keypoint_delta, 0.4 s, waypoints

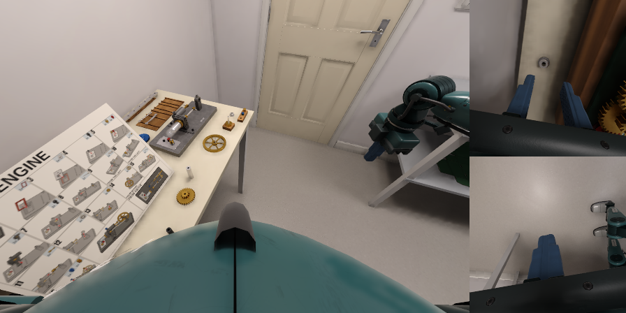R 407 412 344, 0 100 0, -3 0 -100, 0. L -769 452 30, 0 100 0, 93 -1 -37, 36. Base. Head 0 50. Camera 558, 0 77 64, 100 0 0

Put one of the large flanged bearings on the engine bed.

R500500500 L497536501499500500499500500 B500500500
